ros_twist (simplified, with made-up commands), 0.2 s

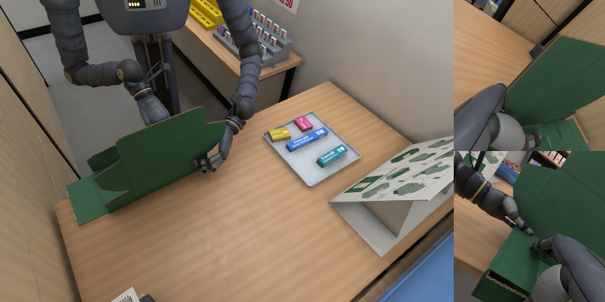R 414 -5 68, 21 19 -96, 93 27 26, 96, tips 15 -12 123, 21 105 124, 4 107 126, -12 107 122, -28 103 103. L 525 53 77, 2 -97 -22, -98 -6 20, 23, tips 17 -30 124, 21 -67 126, 4 -69 125, -12 -83 121, -27 -87 109. Base. Camera 1011 -13 734, -58 20 -79, 28 96 4

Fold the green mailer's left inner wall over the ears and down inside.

right_twist: {linear: {x: -0.001, y: 0.011, z: -0.071}, angular: {x: 0.07, y: 0.07, z: 0.04}}
right_gripper: {position: 0.096}
right_thumb: {thumb_x: 0.000, thumb_y: 0.000, thumb_z: 0.000}
right_index: {index_x: 0.000, index_y: 0.000, index_z: 0.000}
right_middle: {middle_x: 0.000, middle_y: 0.000, middle_z: 0.000}
right_ring: {ring_x: 0.000, ring_y: 0.000, ring_z: 0.000}
right_little: {little_x: 0.000, little_y: 0.000, little_z: 0.000}
left_twist: {linear: {x: -0.002, y: 0.008, z: 0.008}, angular: {x: 0.04, y: -0.01, z: -0.09}}
left_gripper: {position: 0.023}
left_thumb: {thumb_x: -0.001, thumb_y: 0.007, thumb_z: 0.001}
left_index: {index_x: 0.000, index_y: 0.000, index_z: 0.000}
left_middle: {middle_x: 0.000, middle_y: 0.000, middle_z: 0.000}
left_ring: {ring_x: 0.000, ring_y: 0.000, ring_z: 0.000}
left_little: {little_x: 0.000, little_y: 0.000, little_z: 0.000}
cmd_vel: {linear: {x: 0.000, y: 0.000}, angular: {z: 0.00}}
